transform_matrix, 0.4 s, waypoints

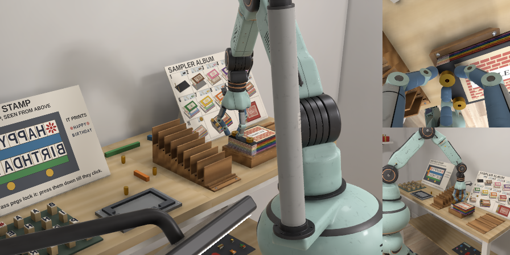R 359 -324 92, 0 0 -100, -89 -45 0, 31, tips 0 -24 146, 21 12 147, -21 12 146. Base. Camera -511 1205 821, 52 -76 -38, -82 -57 1
matrix: 0.449 -0.893 0.002 0.359 -0.893 -0.449 0.003 -0.324 -0.002 -0.003 -1.000 0.092; gripper: 0.031; thumb: 0.000 -0.024 0.146; index: 0.021 0.012 0.147; middle: -0.021 0.012 0.146
base: 0.000 0.000 0.000

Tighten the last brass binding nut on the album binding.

matrix: 0.979 -0.202 -0.001 0.359 -0.202 -0.979 0.002 -0.324 -0.001 -0.002 -1.000 0.093; gripper: 0.032; thumb: 0.000 -0.024 0.147; index: 0.021 0.011 0.147
